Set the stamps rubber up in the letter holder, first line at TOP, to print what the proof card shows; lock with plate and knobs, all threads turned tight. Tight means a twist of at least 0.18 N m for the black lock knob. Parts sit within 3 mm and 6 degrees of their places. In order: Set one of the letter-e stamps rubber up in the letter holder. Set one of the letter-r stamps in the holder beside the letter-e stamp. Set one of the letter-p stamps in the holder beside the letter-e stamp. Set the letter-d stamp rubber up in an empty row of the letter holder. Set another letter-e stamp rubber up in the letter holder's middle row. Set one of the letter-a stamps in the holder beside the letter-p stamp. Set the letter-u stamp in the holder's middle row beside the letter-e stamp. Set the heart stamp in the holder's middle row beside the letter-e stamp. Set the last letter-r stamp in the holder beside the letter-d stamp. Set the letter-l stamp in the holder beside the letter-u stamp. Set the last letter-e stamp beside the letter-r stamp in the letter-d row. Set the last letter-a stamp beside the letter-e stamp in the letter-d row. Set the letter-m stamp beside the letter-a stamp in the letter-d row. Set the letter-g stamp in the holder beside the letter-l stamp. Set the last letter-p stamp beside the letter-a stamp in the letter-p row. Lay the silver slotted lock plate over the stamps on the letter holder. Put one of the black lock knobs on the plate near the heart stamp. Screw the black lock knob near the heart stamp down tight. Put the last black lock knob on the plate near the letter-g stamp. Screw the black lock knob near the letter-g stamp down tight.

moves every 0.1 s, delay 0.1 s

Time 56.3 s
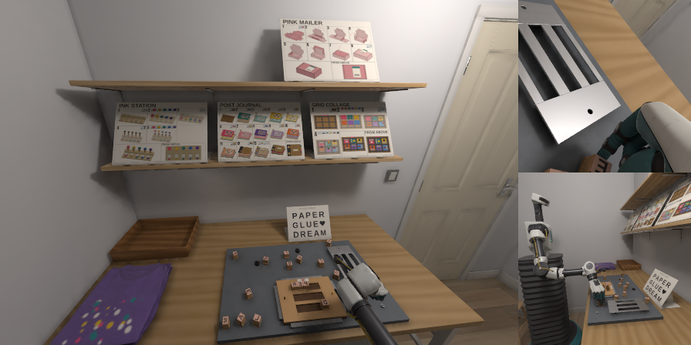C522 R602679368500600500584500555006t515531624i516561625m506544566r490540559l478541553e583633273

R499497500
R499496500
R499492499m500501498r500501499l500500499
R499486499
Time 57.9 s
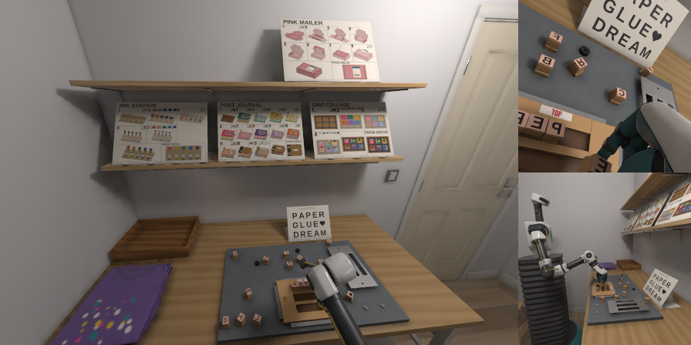C522 R558665369499600492518508598007t516531624i516561625m507545563r490543556l478542551e566640274

R468505501499484501500
R483512500499491500500
R494515499
R498512499
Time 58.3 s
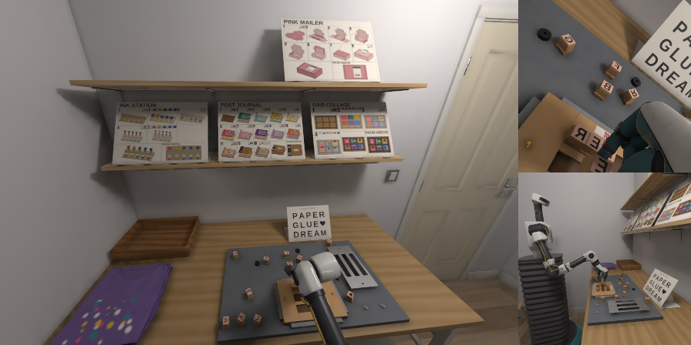C522 R543669370501599489492511599007t516531624i516561625m507545563r490543556l478542551e555642275

R499508499
hold
hold
hold
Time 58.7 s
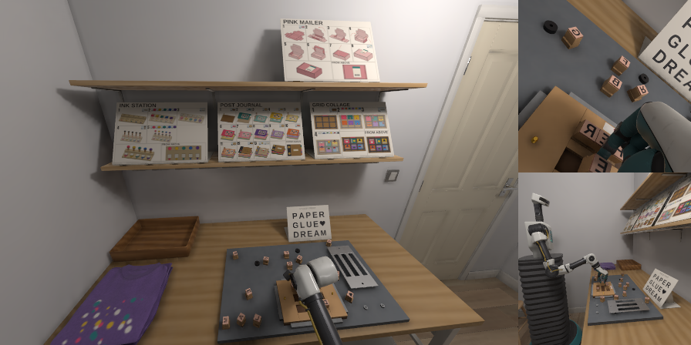C522 R543672370501599489492511599007t516531624i516561625m507545563r490543556l478542551e554642275

R500500499500499500500
R501502498501499501500
R501503499501499501500
R500503501
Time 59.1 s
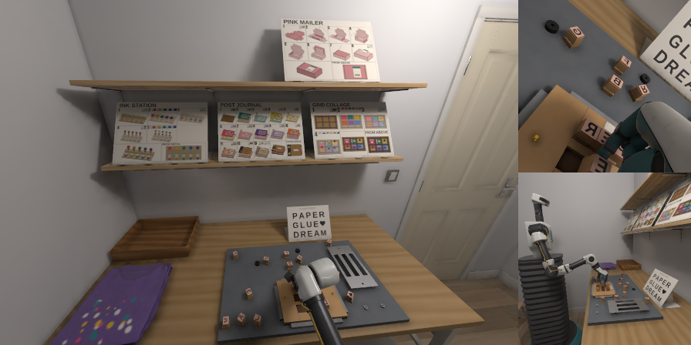C522 R543673370500600490491510599007t516531624i516561625m507545563r490543556l478542551e555642274

R499503502
R499503501502500500500
R499502498505500500500
R499501496506500500500
